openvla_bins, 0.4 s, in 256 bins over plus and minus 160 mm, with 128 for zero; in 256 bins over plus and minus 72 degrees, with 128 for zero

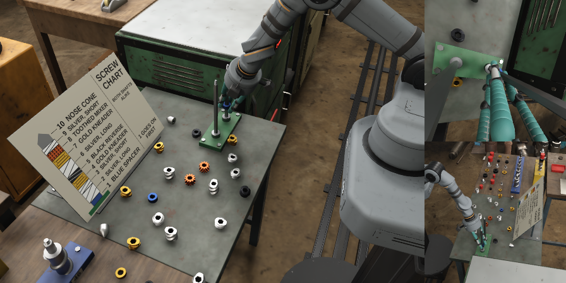R 50 -124 1201, -24 41 88, -54 -81 23, 29. Base. Camera 841, -1 -71 -70

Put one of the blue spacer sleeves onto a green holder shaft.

128 144 143 128 128 128 48 128 128 128
